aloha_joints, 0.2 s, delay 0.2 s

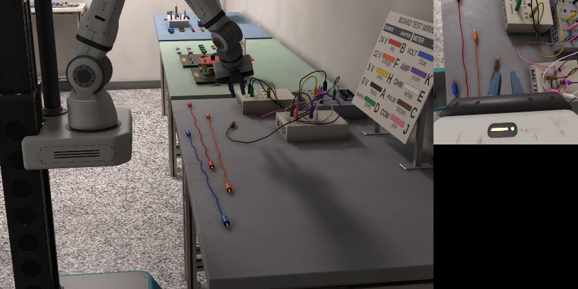R joints 11 15 127 51 43 38, 500 32 131, 22 50 -84, 97 -4 22, 20. Torso joints 462. Base. Camera 218 -1826 590, 11 94 -32, 99 -12 -1
[0.199, 0.268, 2.213, 0.892, 0.747, 0.655, 0.18, 0.462, 0.000, 0.000, 0.000]

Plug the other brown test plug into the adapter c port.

[0.287, 0.390, 2.299, 1.192, 0.838, 0.479, 0.18, 0.462, 0.000, 0.000, 0.000]
